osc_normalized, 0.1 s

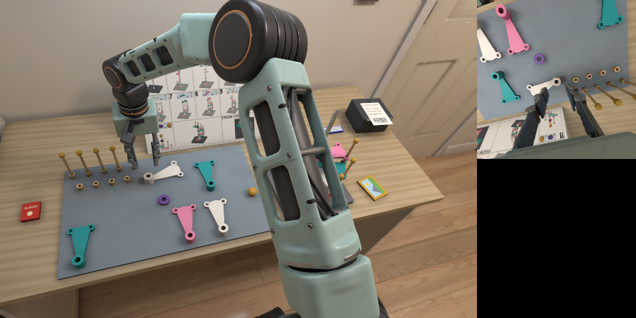R 610 70 107, -1 0 -100, 20 98 0, 42. Base. Camera 62 152 770, 52 -37 -77, -47 -88 10

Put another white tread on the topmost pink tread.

[-0.001, 0.006, -0.050, -0.010, 0.004, 0.006, 0.40, 0.000, 0.000, 0.000]
